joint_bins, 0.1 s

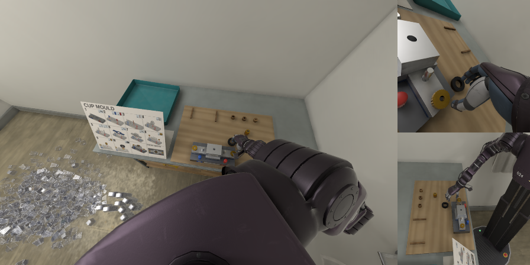R joints -42 36 6 112 9 -38 39, 258 -344 85, 0 0 -100, 96 -27 1, 50, tips 12 8 104, 18 70 105, 4 71 105, -10 71 103, -23 73 92. Torso joints 927. Base. Head -28 62. Camera 106 -33 769, 42 -22 -88, -47 -88 0

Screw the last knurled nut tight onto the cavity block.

127 125 128 130 125 127 128 159 128 128 128 128 128 128 128 128 128 128 128 128 128 128 128 128 128 128 128 128 128
